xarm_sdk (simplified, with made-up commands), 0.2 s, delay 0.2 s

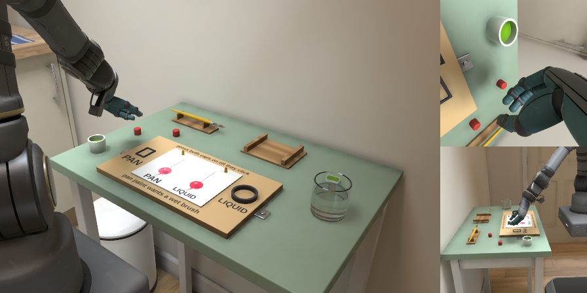R 464 248 890, 71 -33 -62, 10 92 -38, 13, tips 13 27 104, 20 52 105, 6 52 105. Base. Camera -77 -404 1248, 71 53 -47, 60 -80 1
arm.set_servo_cartesian([463.6, 247.6, 889.9, -148.7, 43.6, -163.6])
arm.set_gripper_position(136)
arm.move_thumb(13.1, 26.7, 104.2)
arm.move_index(20.4, 52.4, 104.9)
arm.move_middle(5.7, 52.0, 105.1)
base.move(0.0, 0.0, 0.0)

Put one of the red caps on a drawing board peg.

arm.set_servo_cartesian([491.4, 279.1, 888.8, -179.7, 31.8, -199.2])
arm.set_gripper_position(137)
arm.move_thumb(13.0, 26.6, 104.2)
arm.move_index(20.4, 52.0, 104.9)
arm.move_middle(5.8, 51.6, 105.1)
base.move(-0.1, -0.2, 0.0)
